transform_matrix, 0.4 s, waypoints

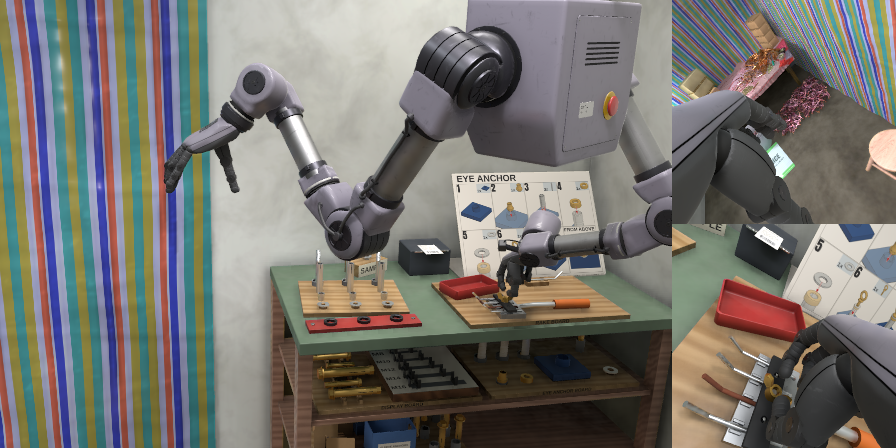R 225 -341 56, 5 8 -100, 71 -70 -1, 9, tips 16 29 108, 22 63 109, 5 43 74, -11 40 66, -27 38 60. L 506 353 383, 5 0 -100, -68 -73 -4, 96, tips 15 12 123, 26 -105 124, 5 -106 125, -16 -106 122, -40 -102 103. Base. Camera -596 1169 704, 65 -70 -28, -73 -69 3
right matrix: 0.698 0.714 0.053 0.225 0.711 -0.700 0.076 -0.341 0.092 -0.015 -0.996 0.056; gripper: 0.009; thumb: 0.016 0.029 0.108; index: 0.022 0.063 0.109; middle: 0.005 0.043 0.074; ring: -0.011 0.040 0.066; little: -0.027 0.038 0.060
left matrix: 0.733 -0.678 0.052 0.506 -0.679 -0.734 0.002 0.353 0.037 -0.037 -0.999 0.383; gripper: 0.096; thumb: 0.015 0.012 0.123; index: 0.026 -0.105 0.124; middle: 0.005 -0.106 0.125; ring: -0.016 -0.106 0.122; little: -0.040 -0.102 0.103
base: 0.000 0.000 0.000

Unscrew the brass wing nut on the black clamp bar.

right matrix: 0.911 0.404 0.081 0.225 0.403 -0.915 0.038 -0.340 0.089 -0.003 -0.996 0.057; thumb: 0.016 0.030 0.107; ring: -0.012 0.040 0.066
left matrix: 0.733 -0.678 0.052 0.507 -0.679 -0.734 0.002 0.353 0.037 -0.036 -0.999 0.383
